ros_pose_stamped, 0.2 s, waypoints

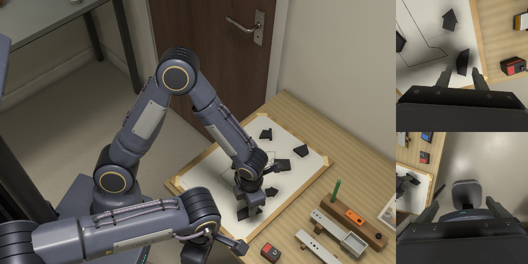R 374 47 274, 0 0 -100, 0 -100 0, 110. L 400 324 55, 0 0 -100, 68 -73 0, 47. Base. Camera 542 -274 1194, -27 55 -79, 92 38 -5
right_pose: {position: {x: 0.3741, y: 0.0471, z: 0.2742}, orientation: {x: 1.000, y: 0.000, z: -0.001, w: 0.001}}
right_gripper: {position: 0.1100}
left_pose: {position: {x: 0.4003, y: 0.3237, z: 0.0551}, orientation: {x: 0.931, y: 0.366, z: 0.000, w: 0.002}}
left_gripper: {position: 0.0471}
base: {forward: 0.0000, left: 0.0000, turn_left: 0.000}

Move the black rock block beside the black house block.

right_pose: {position: {x: 0.3742, y: 0.0472, z: 0.2741}, orientation: {x: 1.000, y: 0.000, z: 0.000, w: 0.001}}
left_pose: {position: {x: 0.3999, y: 0.3241, z: 0.0351}, orientation: {x: 0.930, y: 0.366, z: 0.000, w: 0.002}}
base: {forward: -0.0002, left: -0.0001, turn_left: 0.000}
